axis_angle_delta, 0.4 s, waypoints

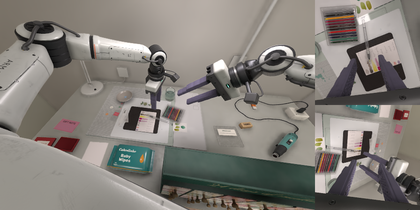R 485 40 292, -3 72 -69, -16 68 71, 50. L 525 182 158, 1 2 -100, -100 1 -1, 50. Base. Head 21 49. Camera 143 28 612, 62 24 -75, 36 -93 0

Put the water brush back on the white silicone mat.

right position: 0.1 0.0 -0.1; rotation: -0.01 0.32 0.95 0.2
left position: 0.0 0.0 0.4; rotation: 0.14 0.90 0.42 0.2
base: 0.0 0.0 0.0
head: -0.1 0.0
